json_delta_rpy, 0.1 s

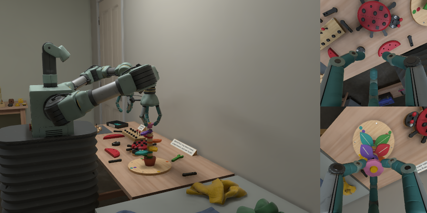R 471 -139 232, 0 0 -100, 90 43 0, 35, tips 0 -25 146, 22 13 146, -22 13 146. L 454 184 246, -1 0 -100, 2 -100 0, 43, tips 0 29 146, 25 -15 146, -25 -14 146. Base. Camera -66 -1413 549, 42 89 -17, 91 -42 1

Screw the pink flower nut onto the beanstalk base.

{"right": {"position": {"x": -0.1, "y": -0.6, "z": -1.3}, "grip": 0.14}}
